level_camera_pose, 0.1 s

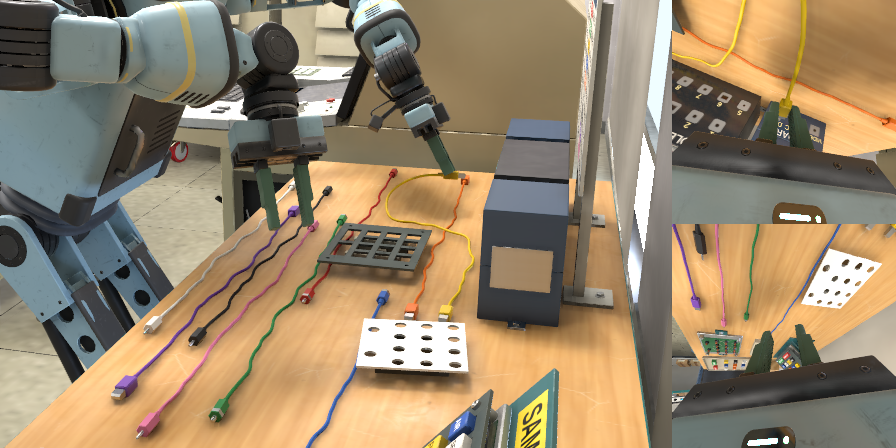R -54 350 1031, 18 86 -47, 94 0 35, 32. L 209 444 1603, 45 85 -28, 21 21 96, 15. Base. Camera 528, 0 33 94, 100 0 0
R486587508518586453594500535032 L552611651545585472521521596015 B500500500

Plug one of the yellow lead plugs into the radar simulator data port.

R486588508 L558617648543585469525522594000
